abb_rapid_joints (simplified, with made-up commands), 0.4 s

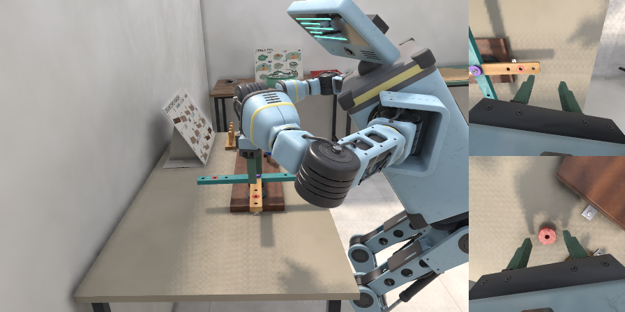R joints 111 56 -87 87 -95 84 -119, 558 -380 36, 0 0 -100, 50 87 0, 62. L joints 127 69 -77 122 102 -105 54, 414 332 212, 0 1 -100, 0 100 1, 48. Torso joints 345. Base. Camera 181 1138 617, 31 -87 -38, -95 -31 -7
T_ROB_R: MoveAbsJ [111.2,56.3,-87.1,87.1,-95.2,84.1,-119.0], v10, fine, tool0;
T_ROB_R: g_MoveTo 62.5;
T_ROB_L: MoveAbsJ [127.3,69.4,-76.8,121.9,101.8,-105.0,54.1], v10, fine, tool0;
T_ROB_L: g_MoveTo 48.3;
Set_torso [345.4];
Set_base [0.0,0.0,0.0];

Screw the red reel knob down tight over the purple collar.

T_ROB_R: MoveAbsJ [109.3,55.7,-87.5,86.2,-96.1,82.1,-119.2], v50, fine, tool0;
